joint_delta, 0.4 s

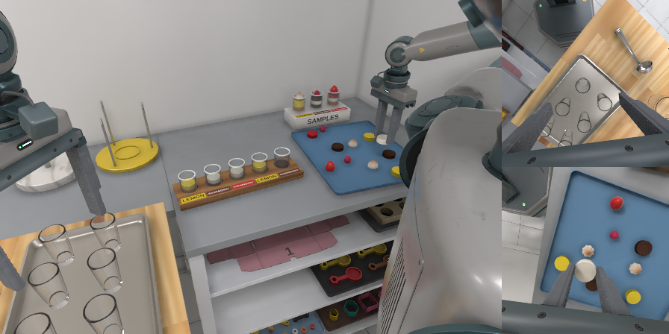R joints 62 130 -82 118 -81 70 -59, 154 -694 119, -1 0 -100, 72 -69 0, 41. L joints 107 30 -82 102 -71 103 -104, 552 112 314, 0 0 -100, 0 100 0, 128. Torso joints 694. Base. Camera 182 308 637, 33 -76 -56, -93 -37 -4

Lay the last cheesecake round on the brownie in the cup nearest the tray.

R453364616513480546667499 L501501501501501500500500 B500500500
